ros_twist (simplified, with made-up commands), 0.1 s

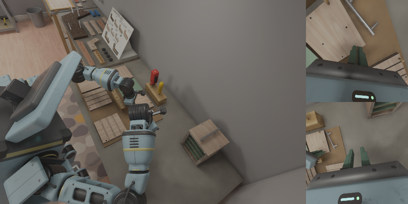R 547 -324 243, 40 -6 -92, -16 -99 0, 20. L 618 -73 62, 13 -17 -98, -81 -59 0, 6. Base. Camera 243 -559 944, 46 40 -79, 75 -65 11

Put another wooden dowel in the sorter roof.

right_twist: {linear: {x: 0.000, y: 0.000, z: 0.000}, angular: {x: 0.00, y: 0.00, z: 0.00}}
right_gripper: {position: 0.020}
left_twist: {linear: {x: -0.020, y: -0.011, z: -0.031}, angular: {x: 0.00, y: 0.00, z: 0.00}}
left_gripper: {position: 0.000}
cmd_vel: {linear: {x: 0.000, y: 0.000}, angular: {z: 0.00}}
